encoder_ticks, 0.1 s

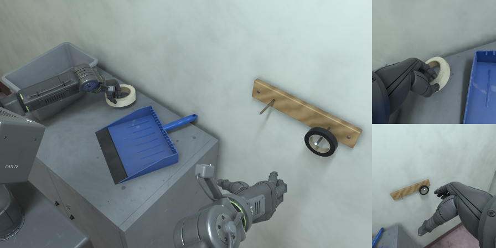R joints 45 131 -10 143 95 -40 116, 383 -270 419, 56 55 -61, 71 -70 3, 81, tips 13 -10 103, 18 89 104, 3 90 105, -11 90 102, -24 88 86. L joints 47 58 -46 86 47 -61 51, 607 394 58, 6 -15 -99, -91 -42 1, 11, tips 11 -33 102, 17 -57 106, 4 -55 108, -11 -59 105, -23 -54 92. Torso joints 777. Camera 9 -438 986, 53 44 -73, 64 -77 0
2562,3539,1929,3678,3127,1589,3369,81,13,-10,103,18,89,104,3,90,105,-11,90,102,-24,88,86,2579,2705,1521,3021,2585,1352,2633,11,11,-33,102,17,-57,106,4,-55,108,-11,-59,105,-23,-54,92,777

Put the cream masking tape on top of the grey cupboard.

2563,3538,1928,3678,3127,1589,3368,81,13,-10,103,18,89,104,3,90,105,-11,90,102,-24,88,86,2567,2697,1517,3006,2572,1367,2637,0,11,-51,93,17,-45,102,4,-45,105,-10,-51,103,-23,-54,92,777
